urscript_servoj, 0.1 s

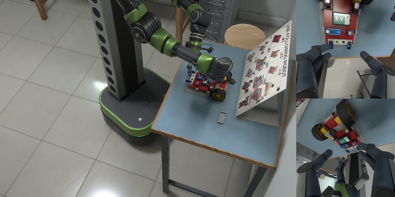R joints -8 35 54 54 -96 114, 583 -25 944, -39 19 -90, -11 -98 -16, 61, tips 0 -41 145, 12 37 147, -12 37 146. L joints -24 -3 104 36 -62 131, 463 -29 911, 11 -17 -98, 38 -90 20, 70, tips 0 44 144, 12 -45 145, -12 -42 145. Torso joints 726. Base. Camera 1084 -880 2059, -45 40 -80, 71 70 -5
servoj([-0.1441, 0.6085, 0.9367, 0.9339, -1.6730, 1.9881]) # right
rq_move(132) # right
set_thumb([0.000, -0.041, 0.145]) # right
set_index([0.012, 0.037, 0.147]) # right
set_middle([-0.012, 0.037, 0.146]) # right
servoj([-0.4196, -0.0543, 1.8077, 0.6245, -1.0823, 2.2792]) # left
rq_move(113) # left
set_thumb([0.000, 0.044, 0.144]) # left
set_index([0.012, -0.045, 0.145]) # left
set_middle([-0.012, -0.042, 0.145]) # left
set_torso([0.726])
set_base([0.000, 0.000, 0.0000])

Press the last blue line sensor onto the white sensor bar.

servoj([-0.0443, 0.5463, 1.0997, 0.9415, -1.8187, 2.0147]) # right
rq_move(133) # right
set_thumb([0.000, -0.039, 0.145]) # right
set_index([0.012, 0.038, 0.147]) # right
set_middle([-0.012, 0.038, 0.146]) # right
servoj([-0.3014, -0.1172, 1.9620, 0.6662, -1.2278, 2.2405]) # left
rq_move(114) # left
set_thumb([0.000, 0.044, 0.145]) # left
set_index([0.012, -0.044, 0.145]) # left
set_middle([-0.012, -0.042, 0.146]) # left
set_base([0.000, 0.000, 0.0002])
